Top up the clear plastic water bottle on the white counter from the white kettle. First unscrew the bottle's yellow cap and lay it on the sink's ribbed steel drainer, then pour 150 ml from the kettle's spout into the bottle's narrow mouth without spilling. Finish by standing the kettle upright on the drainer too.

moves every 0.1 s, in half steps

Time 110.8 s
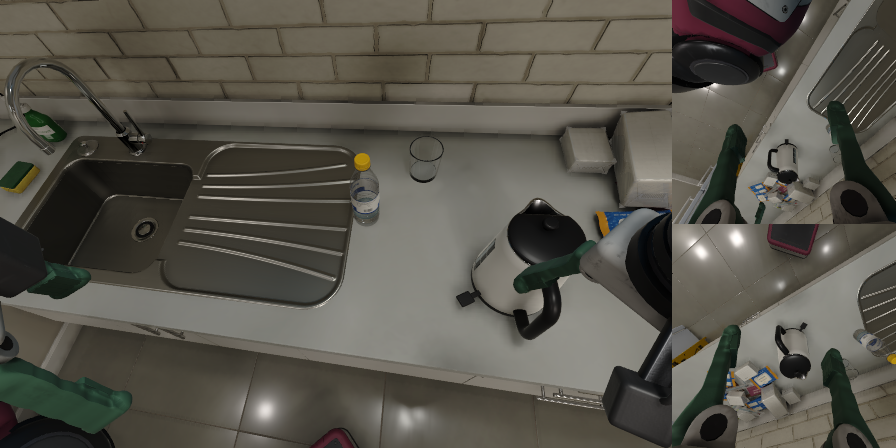C559 R548584269500600500441500581100e532548215 L449564265500600500441500581100e392528269

hold
R500506500e500506500 L500506500
R500520500e500520500 L500520500e500520500
R500534500e501538501 L500534500e500534500
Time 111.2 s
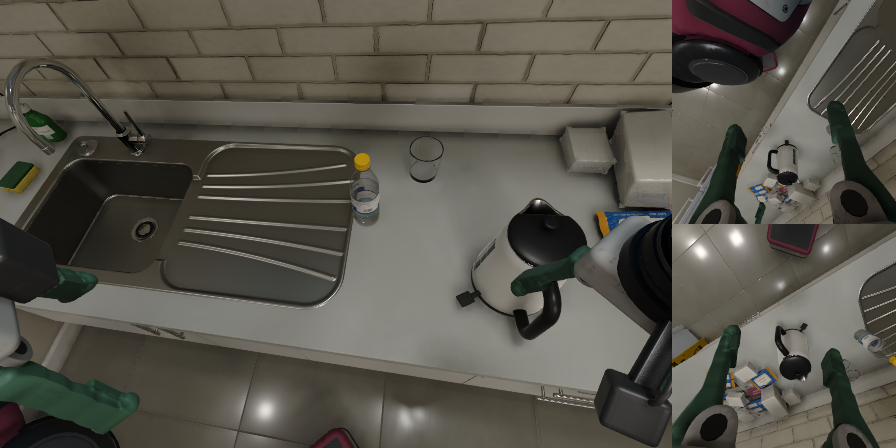C559 R548587269500600500441500581100e532550215 L449567265500600500441500581100e392530270

R500544500e507554502 L500544500e500542503
R500548500e506554500 L500546500e500544506
R501542499e500542500 L500540500e500542500
R500526497e492518497 L500528500e500532492
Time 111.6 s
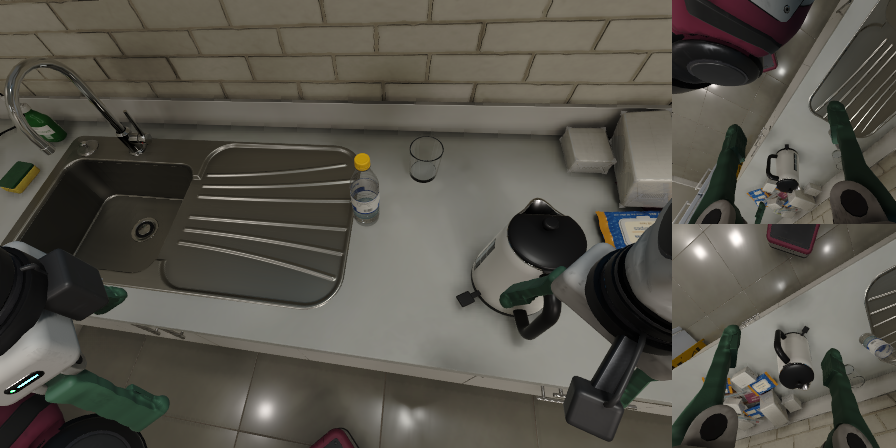C559 R548597269500600500441500581100e533561215 L449577265500600500441500581100e392539270

R499510499
hold
R499498499
hold
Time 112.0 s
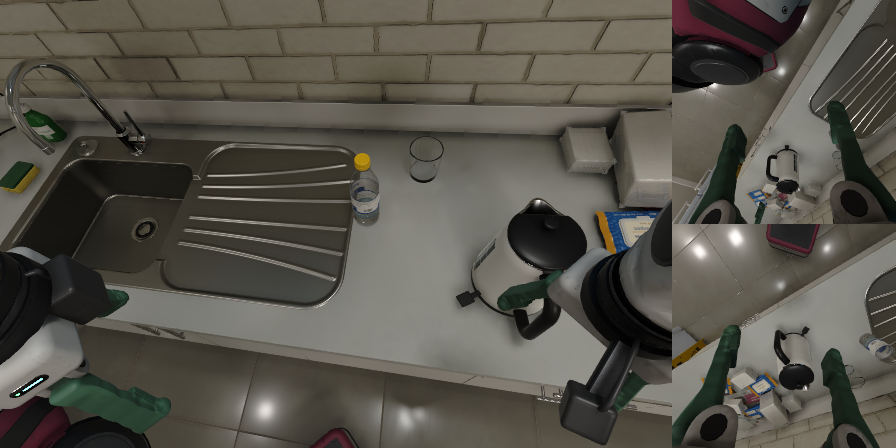C559 R548597269500600500441500581100e532561214 L449577265500600500441500581100e392541269

hold
hold
L503500500500498500500
L504500501499494499500
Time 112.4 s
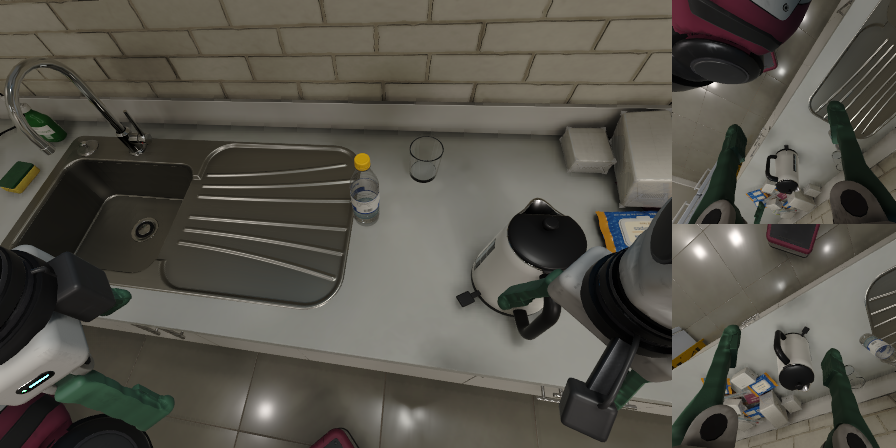C559 R548597269500600500441500581100e532561215 L450577265500600500440500580100e392541269

L507500504499490496500
L513500507497484494500
L517500512496478493500
L522502515496474490500
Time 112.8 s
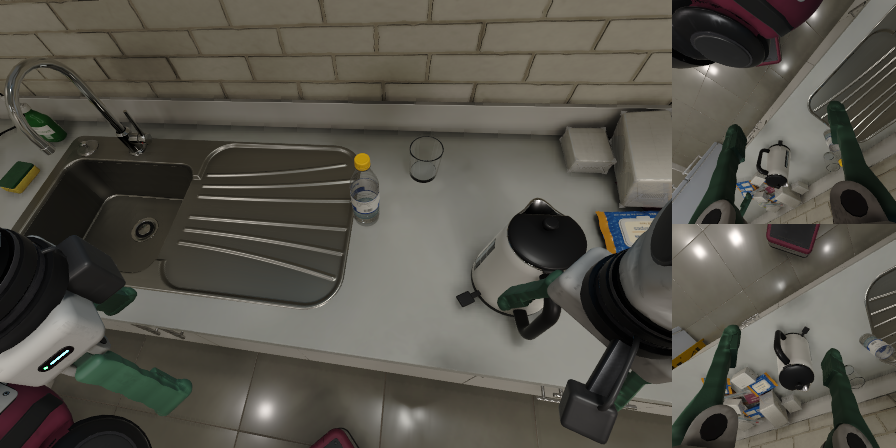C559 R548597269500600500441500581100e532561215 L453577267505600498430505571100e393542271

L527502516493468487500
L529500519490462487500
L532500525487456487500
L536502526486452486500
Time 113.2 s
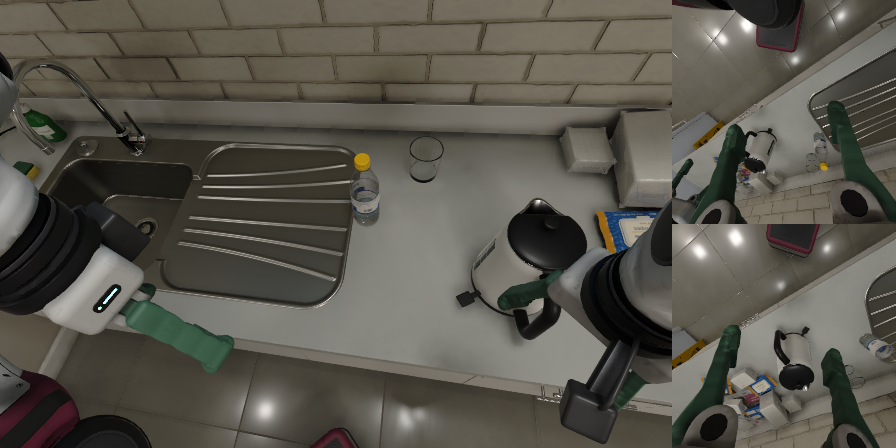C559 R548597269500600500441500581100e532561215 L458578271515599493415516549100e394545276

L539502529483448486500
L542502532479442484500
L543502536476436484500
L545502540472434485500
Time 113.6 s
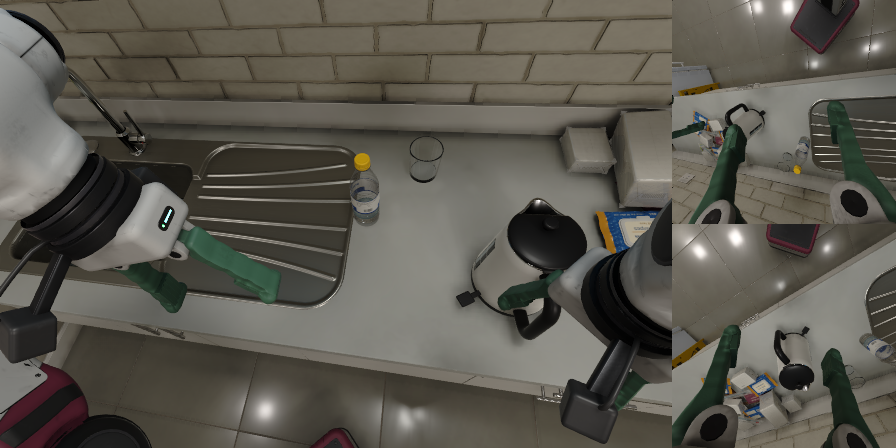C559 R548597269500600500441500581100e532561215 L469578280532594487405532498100e396550283

L546504545466430485500
L546506547462426487500
L547506552458424488500
L546508556455422488500
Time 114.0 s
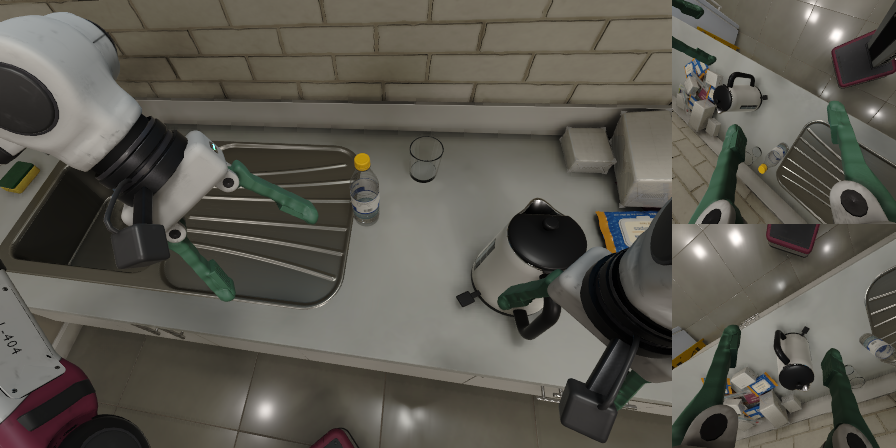C559 R548597269500600500441500581100e532561215 L478579289547586483423532445100e398557290

L544512560449420488500
L541516566444418491500
L537520570439418492500
L533524571435418490500e505562528
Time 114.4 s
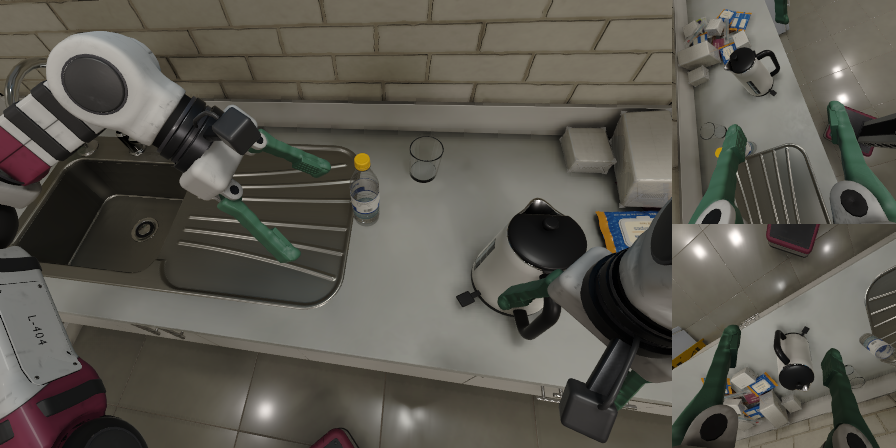C559 R548597269500600500441500581100e532561215 L486583304564575483473501404100e399566296

L530530574432418490500e505568528
L526534578431420492500e504560518
L521540580428420492500e501556513
L516546579427422490500
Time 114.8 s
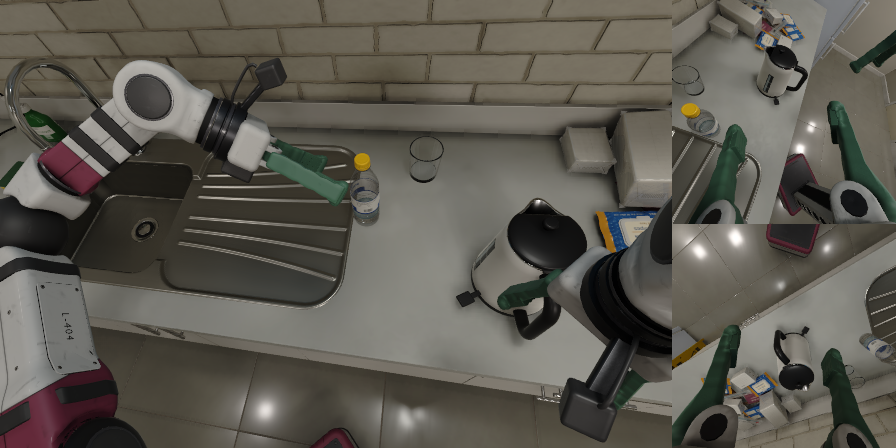C559 R548597269500600500441500581100e532561214 L492591321578562490530449419100e400580301

L507552579427424490500
L500556578425426489500
L494562575425428489500
L489566569427430487500
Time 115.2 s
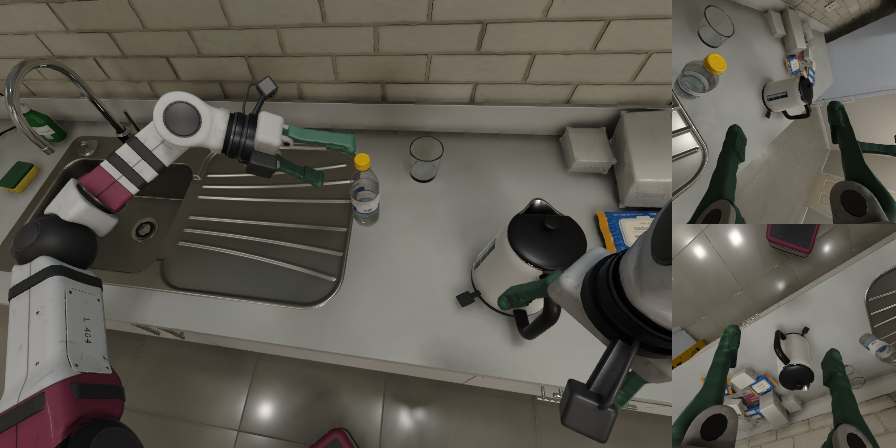C559 R548597269500600500441500581100e532561215 L492606340585552505552415495100e400592302

L483570566428432486500
L479572562431436486500
L475574555434438486500
L472574549437442486500
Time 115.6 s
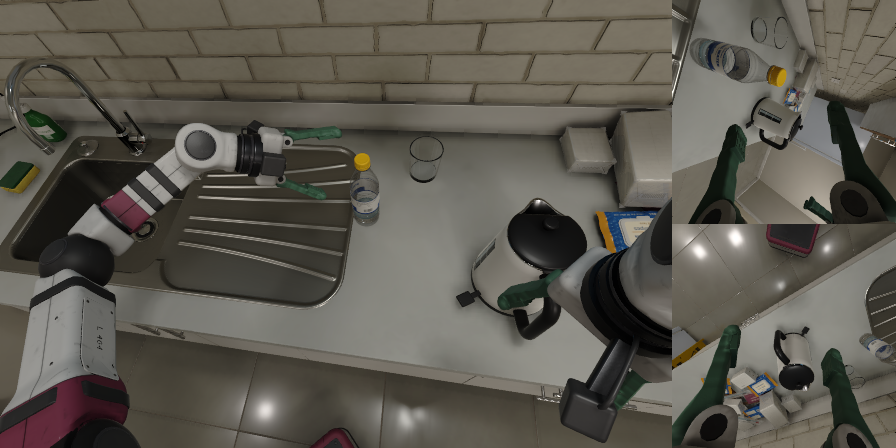C559 R548597269500600500441500581100e532561215 L486622353585549520529425560100e399604300

L470572543441444485500
L467572538447448485500
L465568533452452485500
L467564526455454485500
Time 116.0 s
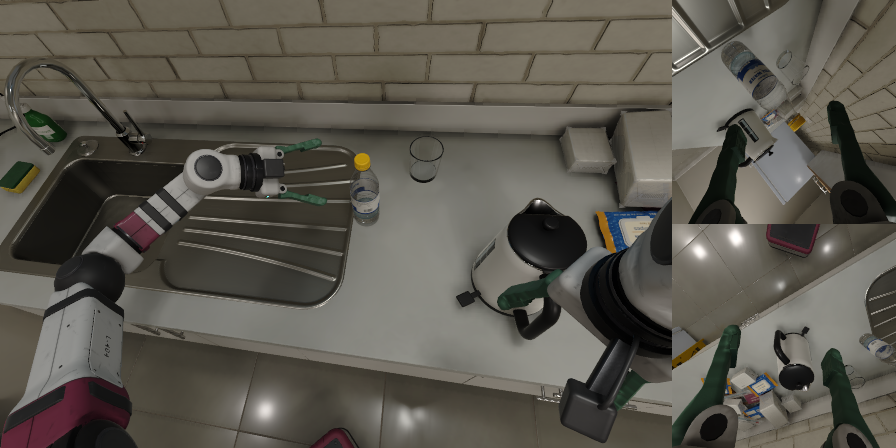C559 R548597269500600500441500581100e532561215 L479638362581549533492455589100e398613297

L467560521459458487500
L469554516465464490500
L471550514468468490500
L476542509473472490500
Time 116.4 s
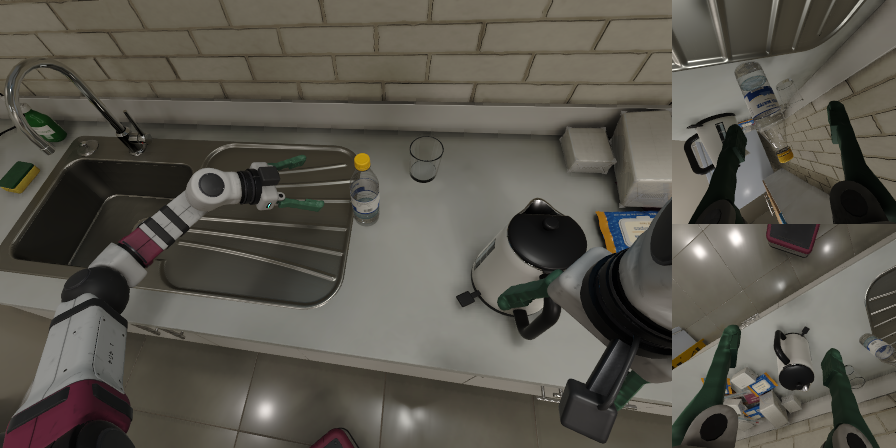C559 R548597269500600500441500581100e532561215 L473649365576551539466479592100e397618295

L480534508479476493500
L483528505483482494500
L487520504489486494500
L493514501494490497500
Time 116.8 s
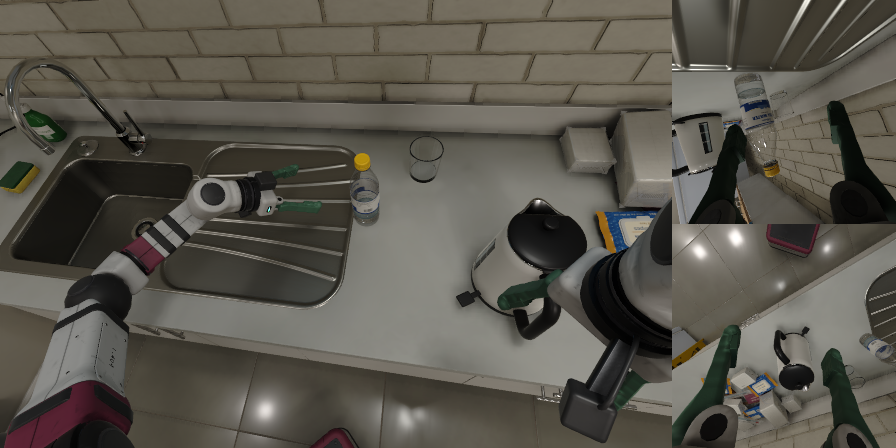C559 R548597269500600500441500581100e532562215 L469656367573552544451494587100e396621293

L497506500497496500500
hold
hold
hold
L507498496
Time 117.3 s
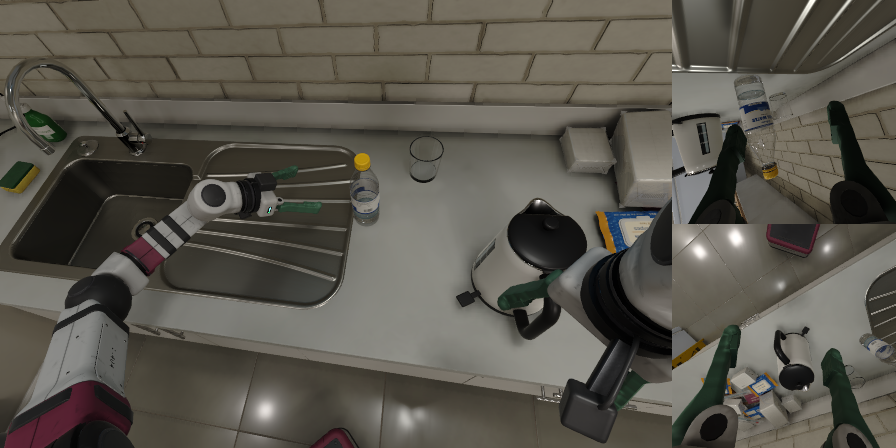C559 R548597269500600500441500581100e532562215 L469656367572553544450495587100e396621293

L520496492499502499500
L536494485499504496500
L548494481497506494500
L554494478497506494500
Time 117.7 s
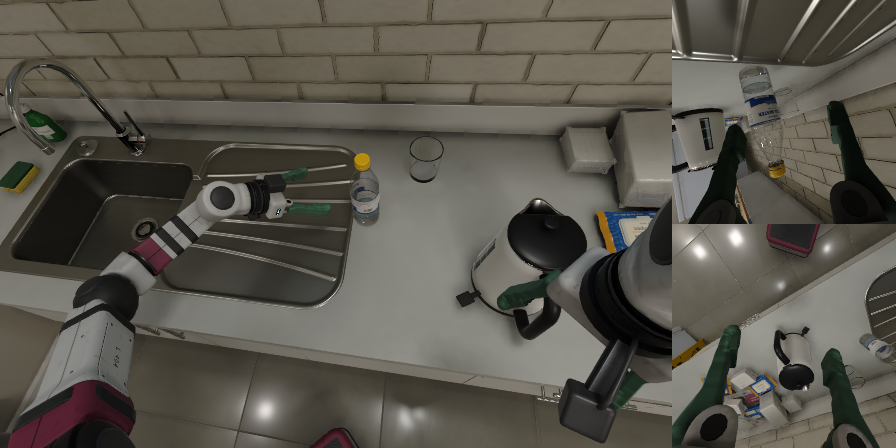C559 R548597269500600500441500581100e532562215 L476655364575551542453497588100e399623293

L551494478497506497500
L538494482497506497500
L524494488
L510498493
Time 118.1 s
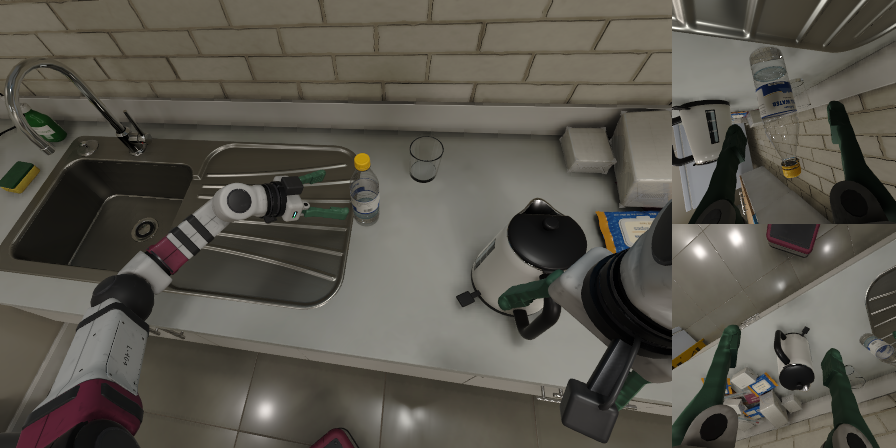C559 R548597269500600500441500581100e532562215 L485654360577550538456500590100e403626294

hold
hold
L500498500
R501500499500504500497 L503500500
R501500499500528500500 L508502503
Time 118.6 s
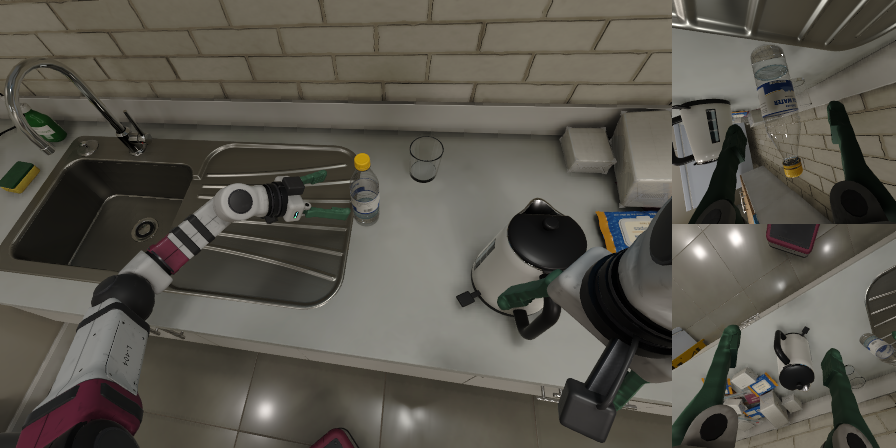C559 R548597269500600500442500582100e532562215 L485654360577550538456500590100e403626294

R500500500500556500493 L515506505500500500495
R500500500500582500500 L527512508
R500500500500600500493 L539518512500500500491
R500500500500606500500e503504500 L544520513
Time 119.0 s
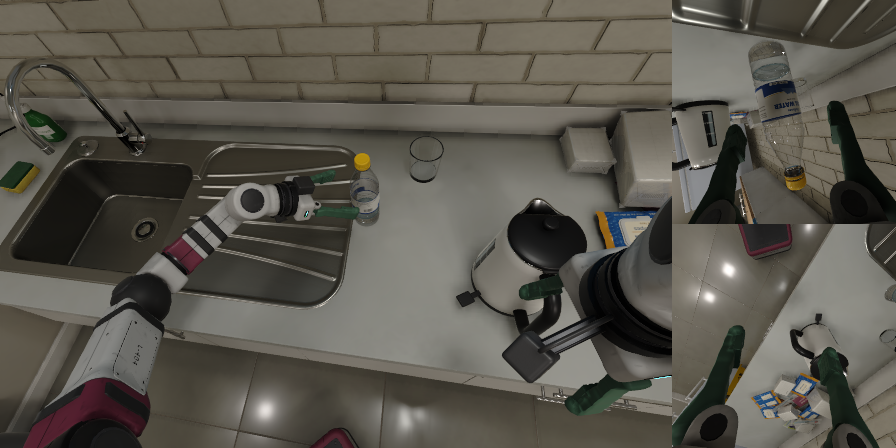C559 R548597269500600500487500599092e531560214 L490656362578550538456500590100e410629295

R501500499500608500496 L544520513500500500489
R501500499500608500500 L538520513
R501500499500608500497 L531518512
R499498499500608500500e501504499 L525516512
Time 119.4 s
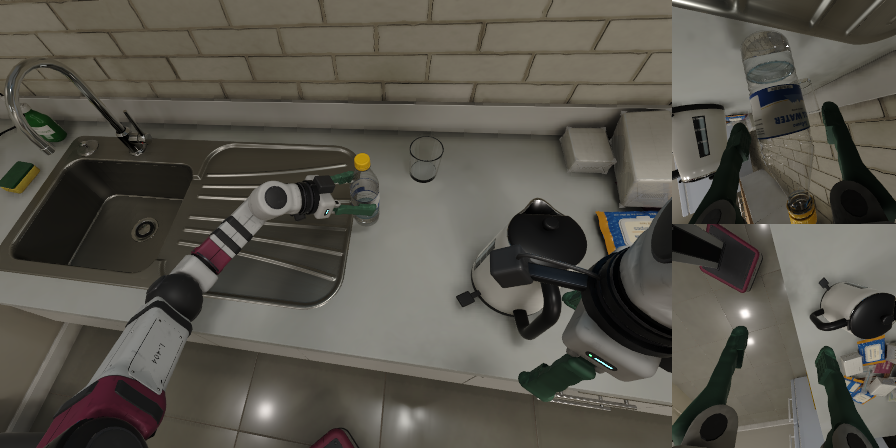C559 R548597269500600500572500570083e531560214 L500661365578550538456500590089e421633296

R497498500500608500497 L521514510500500500497
R500500500500608500500e500504497 L515510507
R500500500500608500496 L510506504500500500470
R501500499500608500500e501504499 L504502501
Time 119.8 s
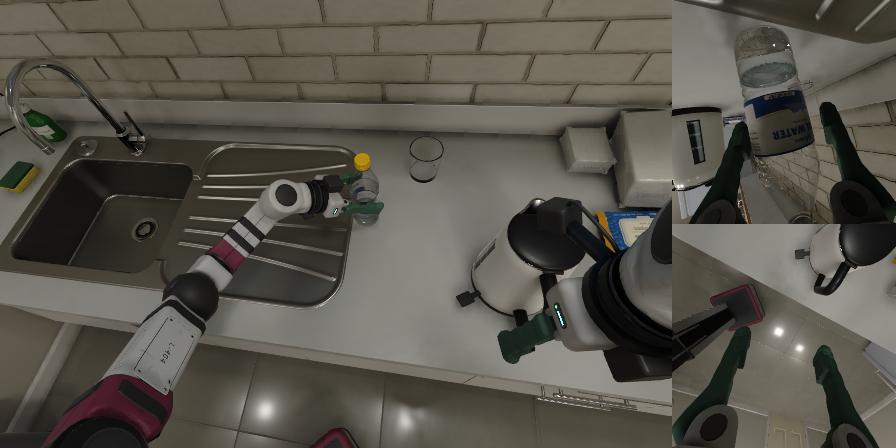C559 R548597269500600500600500494076e531560214 L504664367578550538457500590082e427633297

R499498499500608500497
R499500499500608500500e503504500
R500500500500608500496
R500502500500608500500e500502500
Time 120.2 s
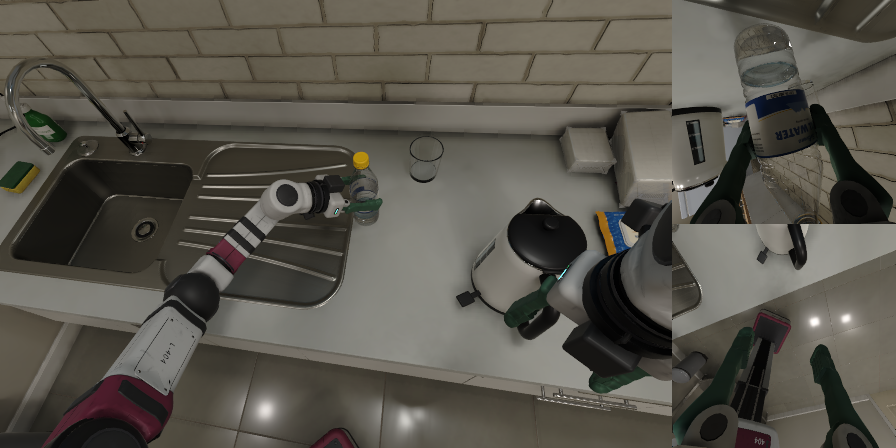C559 R548597269500600500563500423069e532561214 L504663367578550538456500590060e427633297

R500500500500608500497
R500500500500608500500e501504501
R500498500500608500497
R500500500500608500500e501502501
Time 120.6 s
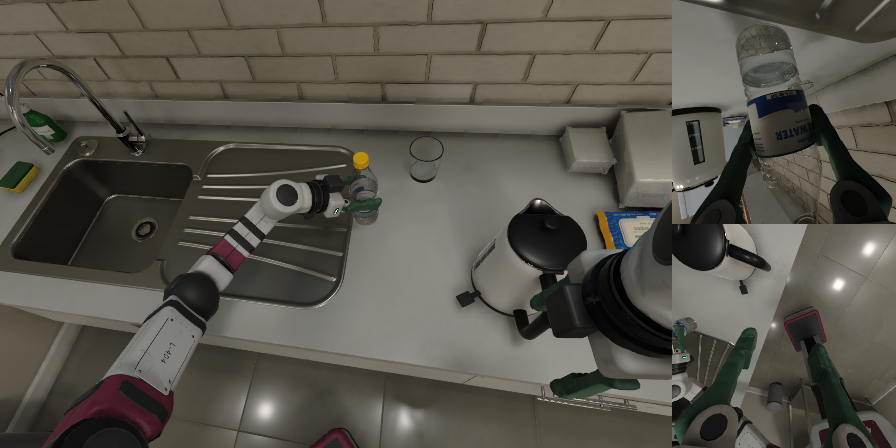C559 R548597269500600500486500401063e532561214 L504663367578550538456500590058e427633297

R499500499500608500496
R500500497500608500500
R501500499500606500497
R500500500500590500500
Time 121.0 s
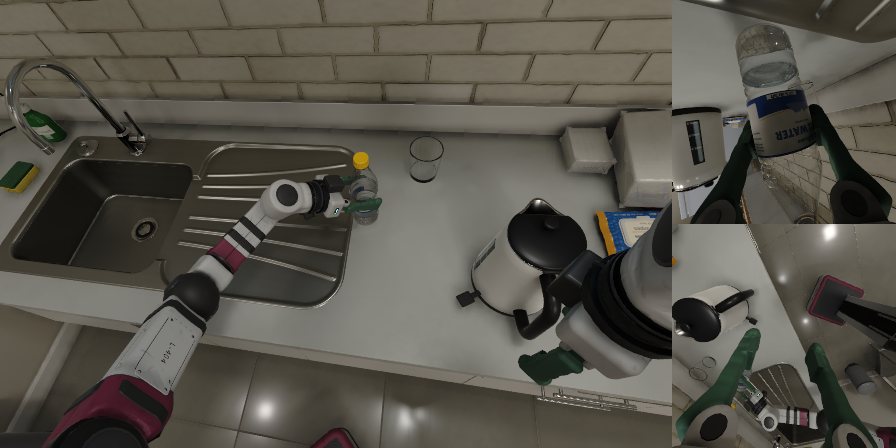C559 R548597269500600500418500443056e533562215 L504664367578550538456500590058e427633297

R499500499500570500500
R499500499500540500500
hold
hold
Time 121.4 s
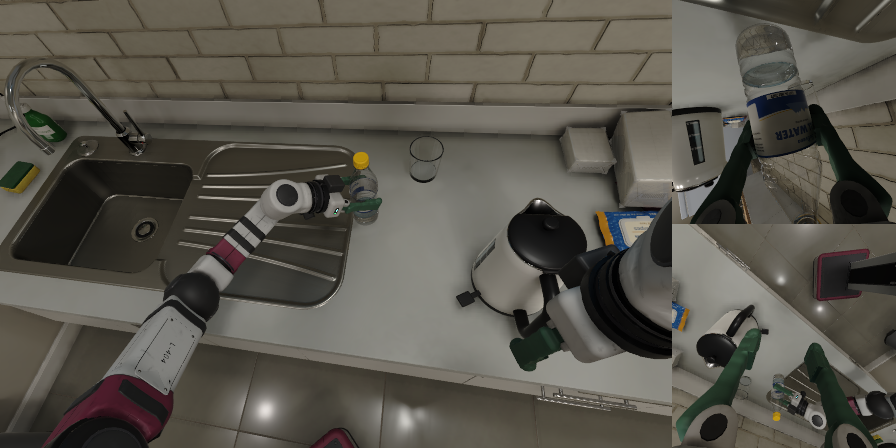C559 R548597269500600500404500473056e533563215 L504663367578550538456500590058e427633297

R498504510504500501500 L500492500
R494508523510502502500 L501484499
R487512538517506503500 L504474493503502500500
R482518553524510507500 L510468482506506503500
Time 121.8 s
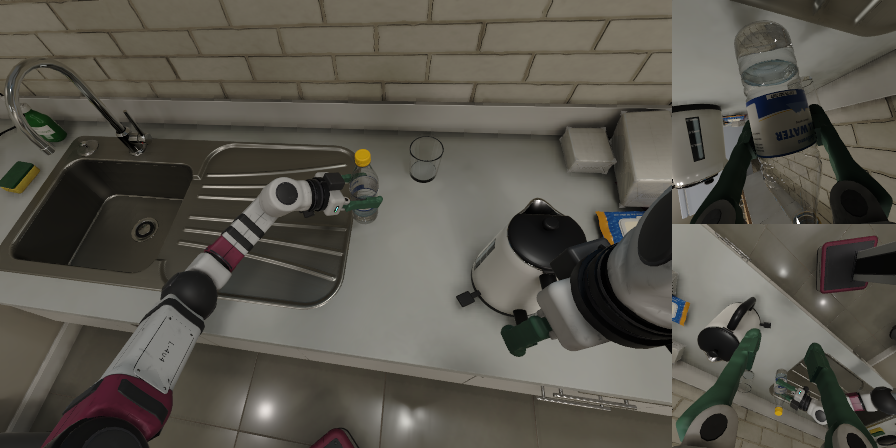C559 R546599274499600507403500475056e532564215 L504660366578550538457499590059e426632298

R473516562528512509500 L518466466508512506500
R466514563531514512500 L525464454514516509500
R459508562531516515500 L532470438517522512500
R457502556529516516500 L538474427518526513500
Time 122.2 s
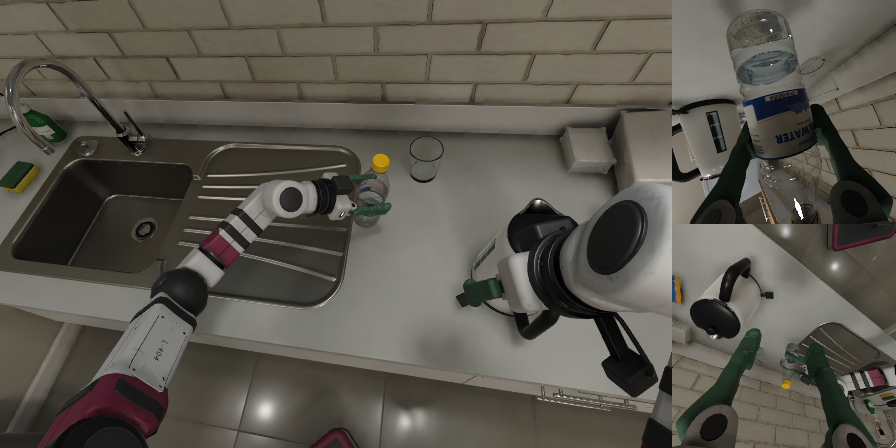C559 R539602288492595529401496486056e533573218 L510653357579552534468487594061e423631298

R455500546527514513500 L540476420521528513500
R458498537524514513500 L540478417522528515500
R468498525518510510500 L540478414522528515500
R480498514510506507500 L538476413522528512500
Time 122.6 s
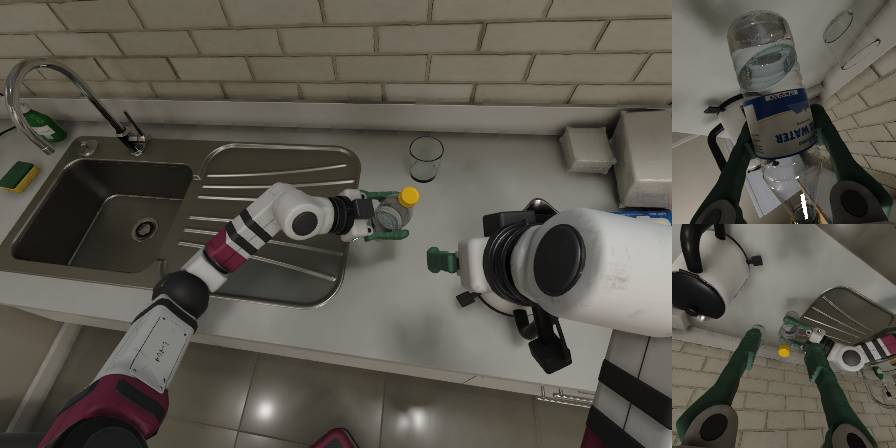C559 R530602297487588546401488494056e532583219 L518649339579555527489469594061e424632297

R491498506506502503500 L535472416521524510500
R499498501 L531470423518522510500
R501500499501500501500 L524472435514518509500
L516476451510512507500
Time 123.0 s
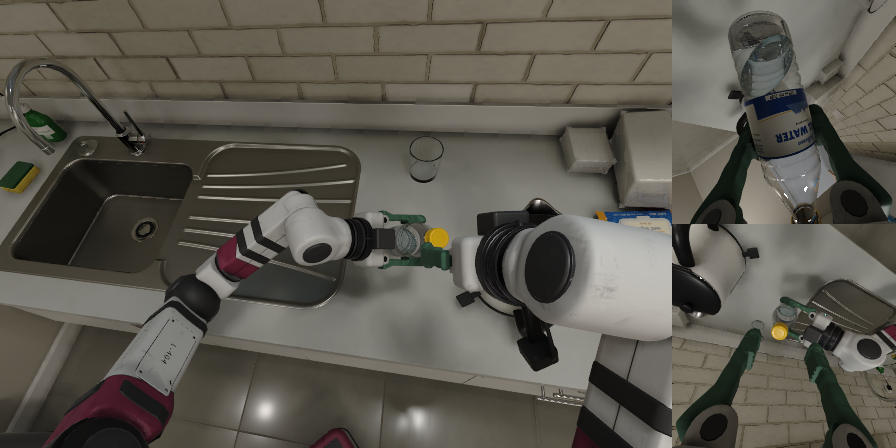C559 R529602298486586548401487495056e532584219 L525643323579557523507455589057e428634297

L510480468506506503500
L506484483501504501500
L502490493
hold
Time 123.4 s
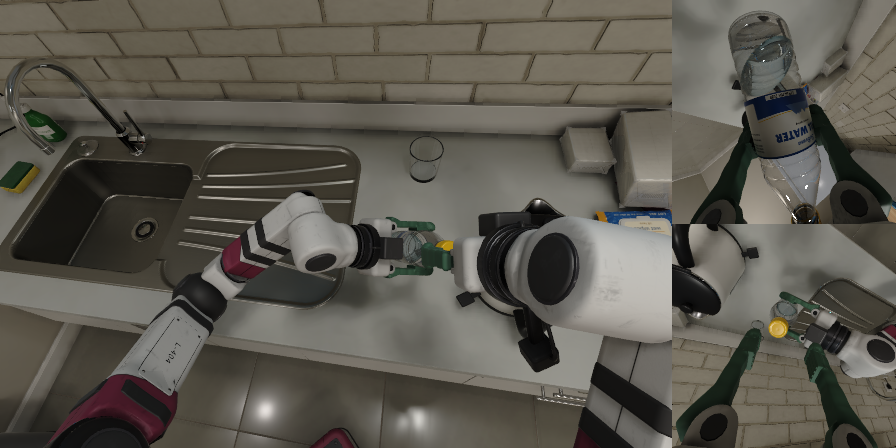C559 R529602298486586548401486495056e532584219 L527640318578558522510453588057e431634297

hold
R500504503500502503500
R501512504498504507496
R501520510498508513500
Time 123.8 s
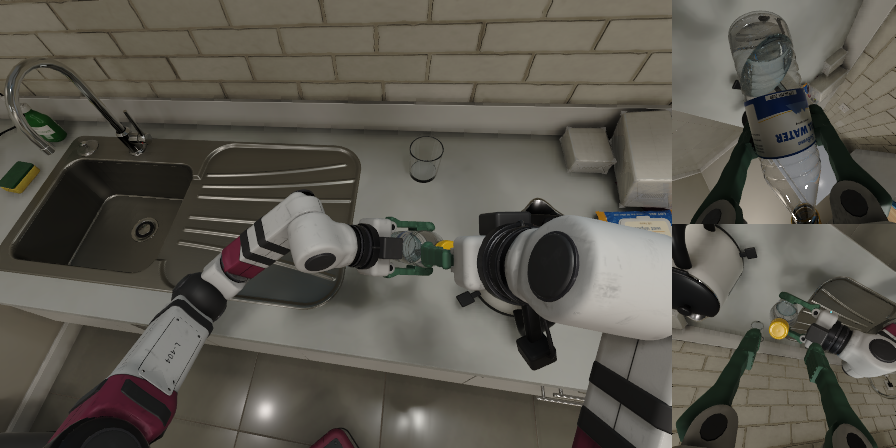C559 R529603298484586548401484497056e532584219 L527639318578558522511453588057e431634297

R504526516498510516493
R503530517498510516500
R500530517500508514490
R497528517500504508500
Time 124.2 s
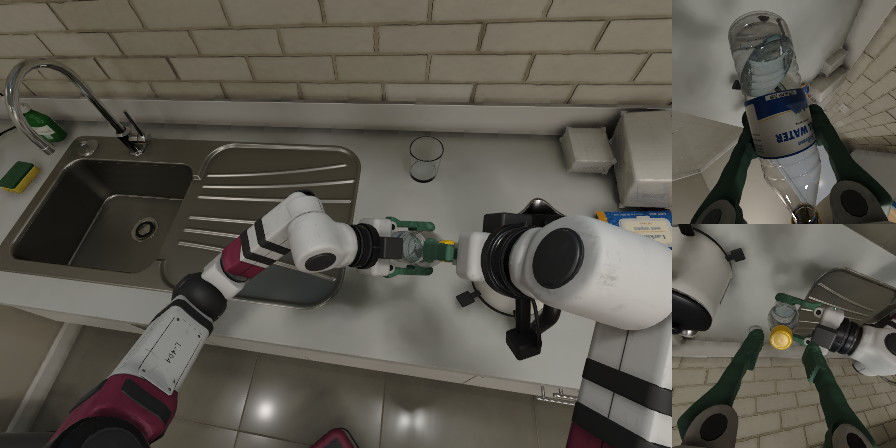C559 R530610302478585548404472504047e531582220 L527640318578558522511453588057e431634297

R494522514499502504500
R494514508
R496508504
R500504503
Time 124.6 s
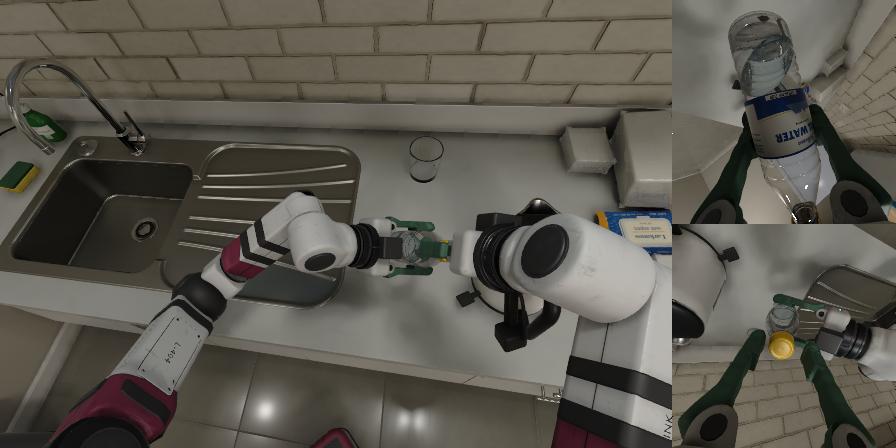C559 R529614304476585548405471505046e529579221 L527640318578558522511453588057e431634297

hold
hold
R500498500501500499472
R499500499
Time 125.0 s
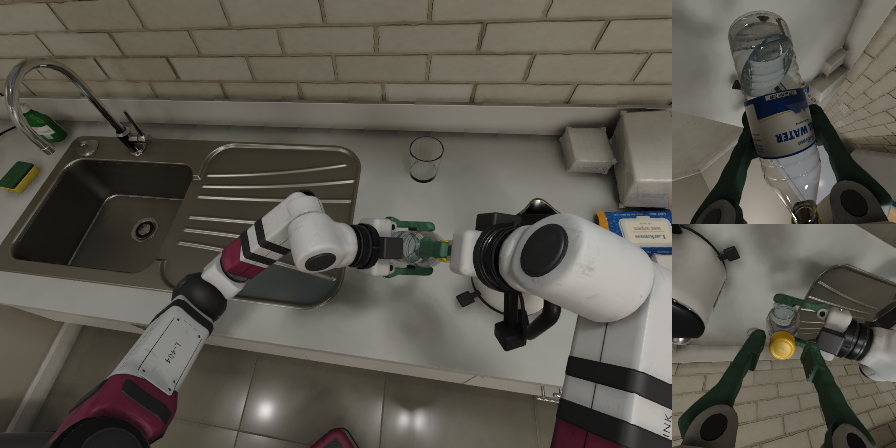C559 R529614304476585548405471505046e528578221 L527640318578558522511453588057e431634297

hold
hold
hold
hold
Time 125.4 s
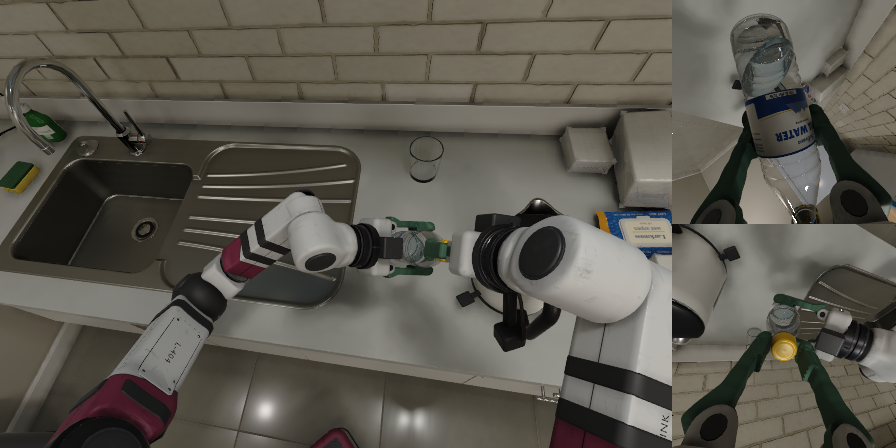C559 R529614304477585548404471505031e529580221 L527640318578558522511453588057e431634297

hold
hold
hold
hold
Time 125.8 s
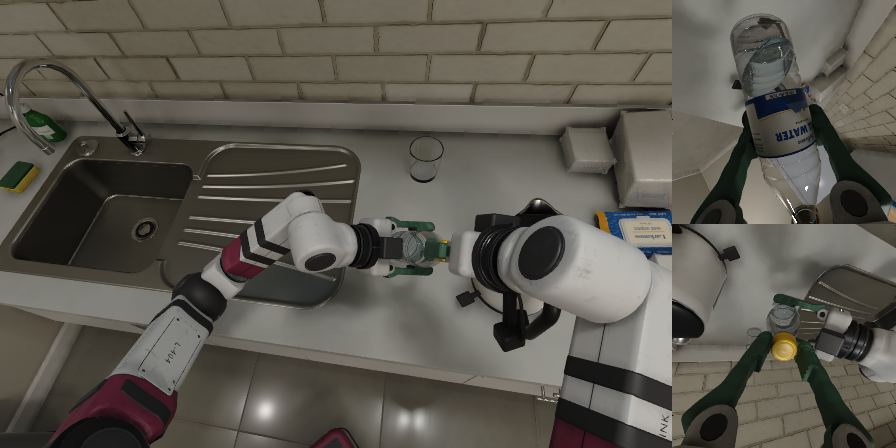C559 R529614304477585548404471505030e529580221 L527640318578558522511453588057e431634297

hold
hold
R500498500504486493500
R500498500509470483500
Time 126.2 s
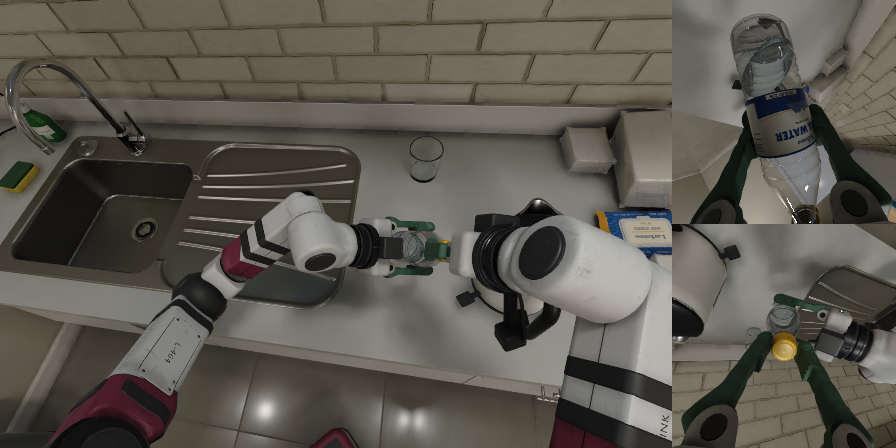C559 R529614304477585548404472503030e529579221 L527640318578558522510453588057e431634297

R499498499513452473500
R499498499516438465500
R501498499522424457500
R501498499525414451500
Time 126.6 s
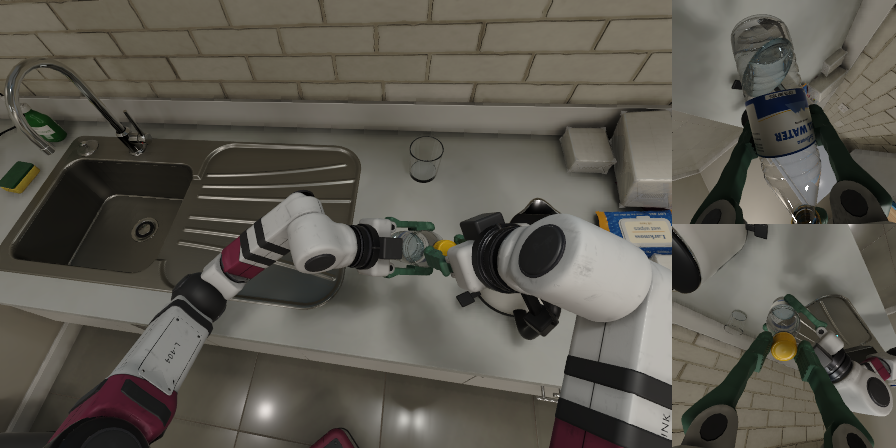C559 R529614304477585548407495464030e529579221 L527639318578558522510453588057e431634297

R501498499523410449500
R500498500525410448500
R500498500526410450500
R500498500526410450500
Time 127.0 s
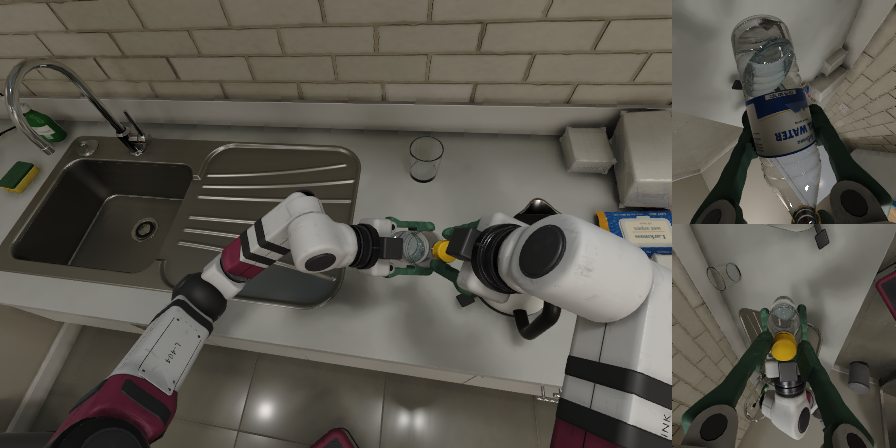C559 R529614304477585548466538414030e528578221 L527640318578558522511453588057e431634297

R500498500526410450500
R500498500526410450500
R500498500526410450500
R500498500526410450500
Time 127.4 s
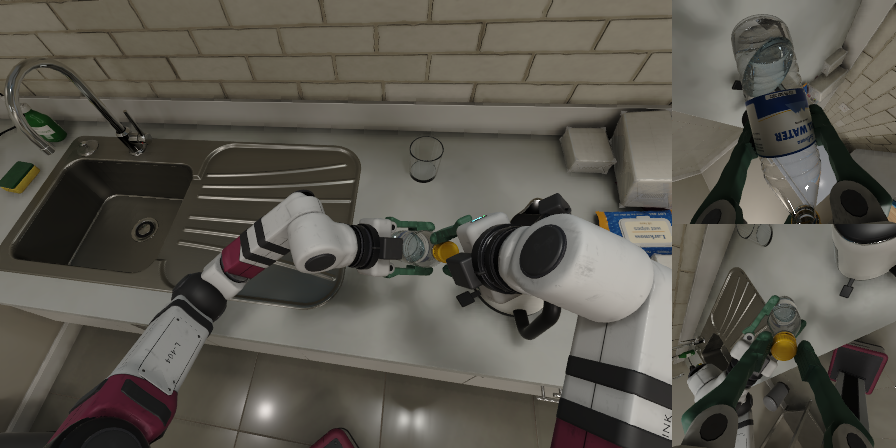C559 R529614304477585547543553426030e529579221 L527639318578558522511453587057e431634297

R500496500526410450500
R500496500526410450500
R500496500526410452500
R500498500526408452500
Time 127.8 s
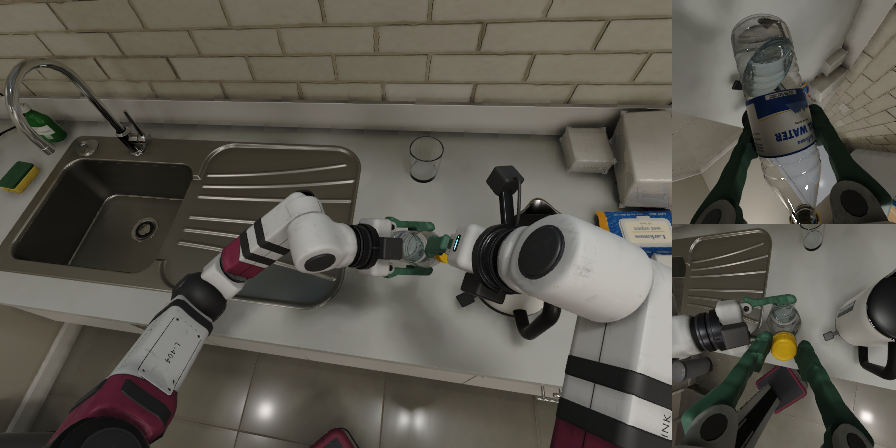C559 R529614304477585547593534484030e529579221 L527639318578558522511453587057e431634297

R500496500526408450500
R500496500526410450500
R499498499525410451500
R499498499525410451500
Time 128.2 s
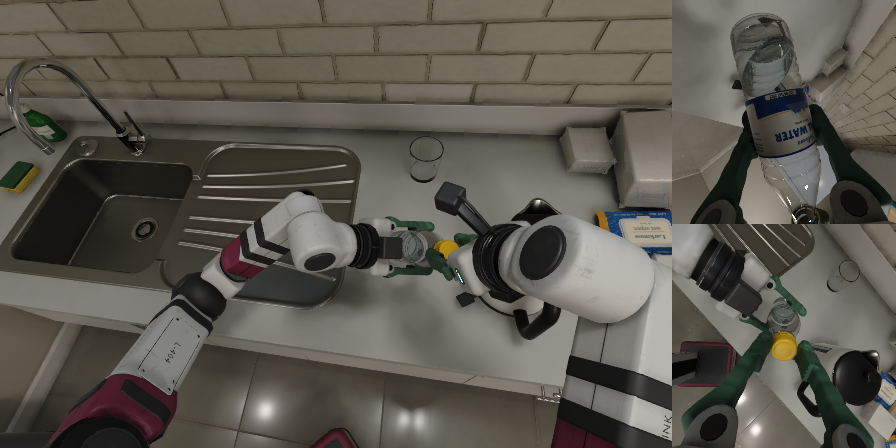C559 R529613304478585548585493552030e529580221 L527639318578558522510453588057e431634297

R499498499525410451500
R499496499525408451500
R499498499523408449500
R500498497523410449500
